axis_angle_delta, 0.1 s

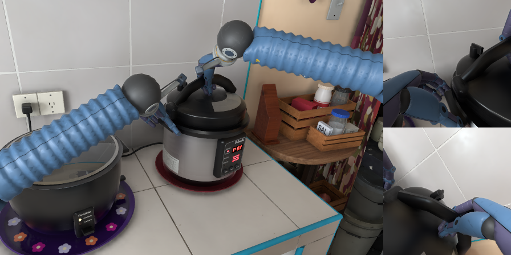R 865 -41 1229, 22 -18 -96, 95 25 17, 0, tips 13 50 142, 21 55 140, 5 55 140, -10 62 137. L 813 95 1151, 26 -56 -79, -90 -44 1, 82, tips 15 6 143, 22 -91 142, 6 -91 142, -11 -85 138. Camera 40 225 1565, 85 -22 -47, -21 -97 8

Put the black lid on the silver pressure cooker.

right position: 0.0 0.2 -0.1; rotation: 0.00 0.01 -1.00 10.8; thumb: 0.8 3.6 -1.3; index: -0.1 -2.1 -1.1; middle: 0.1 -0.7 -0.3; ring: 0.0 -0.9 -0.4
left position: 0.0 0.0 -0.1; rotation: 0.27 -0.64 -0.72 0.6; gripper: 6.7; thumb: 0.0 -4.2 0.3; index: 0.0 2.9 -0.4; middle: 0.0 1.6 -0.3; ring: 0.0 0.0 0.0
